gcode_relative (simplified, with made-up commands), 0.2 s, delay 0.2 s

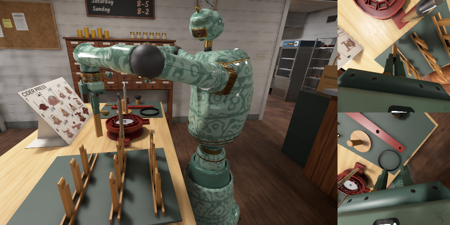R 420 -308 230, 0 1 -100, -59 -81 -1, 34. L 568 245 205, 0 1 -100, -73 68 1, 6. Base. Camera 271 875 442, 0 -93 -36, -100 -1 2

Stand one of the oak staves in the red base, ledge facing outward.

T2 G91 G1 X-5.4 Y-33.3 Z0.3 A-0.1 B0.2 C-22.6 S0.0
